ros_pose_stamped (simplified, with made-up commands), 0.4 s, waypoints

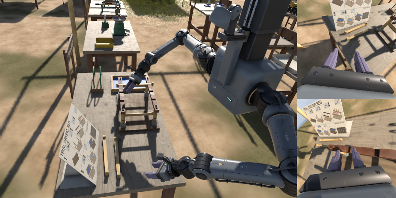R 479 -478 261, 70 29 -65, 15 -95 -26, 34. L 555 183 242, 44 -59 -67, -77 -64 6, 52. Base. Camera 839 727 1079, -33 -75 -58, -93 36 6
right_pose: {position: {x: 0.4792, y: -0.4785, z: 0.2605}, orientation: {x: -0.909, y: -0.020, z: -0.388, w: 0.152}}
right_gripper: {position: 0.0341}
left_pose: {position: {x: 0.5553, y: 0.1834, z: 0.2423}, orientation: {x: 0.833, y: -0.377, z: 0.354, w: 0.195}}
left_gripper: {position: 0.0519}
base: {forward: 0.0000, left: 0.0000, turn_left: 0.000}

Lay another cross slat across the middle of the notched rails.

right_pose: {position: {x: 0.5668, y: -0.3570, z: 0.2677}, orientation: {x: -0.866, y: -0.110, z: -0.388, w: 0.295}}
left_pose: {position: {x: 0.5553, y: 0.1835, z: 0.2424}, orientation: {x: 0.833, y: -0.377, z: 0.354, w: 0.196}}
